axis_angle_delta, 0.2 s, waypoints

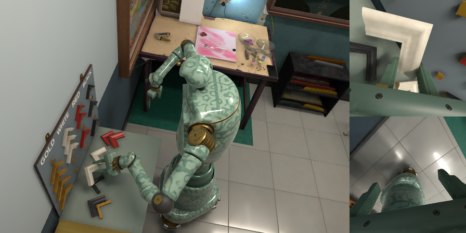R 300 -377 -8, 0 1 -100, -56 -83 0, 110. L 568 231 98, 85 -9 -51, 31 -71 64, 35. Base. Camera 322 1000 1389, -9 -67 -74, -99 0 12

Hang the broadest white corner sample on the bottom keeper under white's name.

right position: 0.0 0.0 0.0
left position: 1.8 -0.3 0.3; rotation: -0.01 -1.00 -0.06 10.3; gripper: 0.0
